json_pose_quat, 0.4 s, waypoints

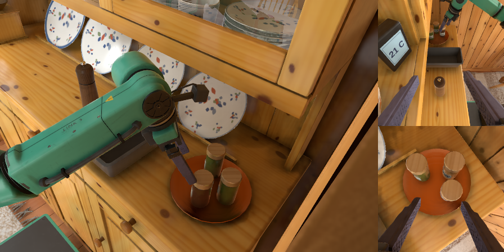R 368 -537 117, 32 -26 -91, -63 -78 0, 72. L 393 -54 366, 0 -75 -66, -100 -6 6, 80. Camera 63 -759 542, 61 45 -65, 65 -76 8
{"right": {"position": [0.368, -0.537, 0.117], "rotation": [0.069, 0.922, -0.326, 0.197], "gripper": 0.072}, "left": {"position": [0.393, -0.054, 0.366], "rotation": [0.303, 0.672, -0.617, 0.277], "gripper": 0.080}}

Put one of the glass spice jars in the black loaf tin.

{"right": {"position": [0.380, -0.570, 0.069], "rotation": [0.070, 0.916, -0.344, 0.192]}}
